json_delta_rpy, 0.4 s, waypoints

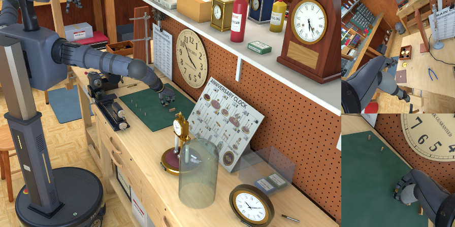R 455 -507 23, 0 0 -100, 92 -39 0, 2, tips 15 34 124, 16 59 126, 6 43 74, -10 40 66, -21 39 59. L 540 177 456, 0 0 -100, -100 0 0, 96, tips 15 12 123, 21 -106 124, 4 -106 125, -13 -107 122, -28 -104 102. Base. Camera -1114 -1381 1111, 74 40 -54, 48 -88 0

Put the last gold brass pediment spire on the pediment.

{"right": {"position": {"x": 0.0, "y": 0.0, "z": 4.0}, "rotation": {"roll": 0.0, "pitch": 0.2, "yaw": 0.0}, "grip": 0.00, "thumb": {"thumb_x": 1.2, "thumb_y": 11.9, "thumb_z": -3.3}, "index": {"index_x": 2.2, "index_y": -11.5, "index_z": -4.4}, "middle": {"middle_x": 0.0, "middle_y": 0.1, "middle_z": -4.6}, "ring": {"ring_x": 0.0, "ring_y": 0.0, "ring_z": -4.7}, "little": {"little_x": 0.8, "little_y": 0.9, "little_z": -4.7}}, "left": {"position": {"x": -0.2, "y": -0.7, "z": -0.7}}}
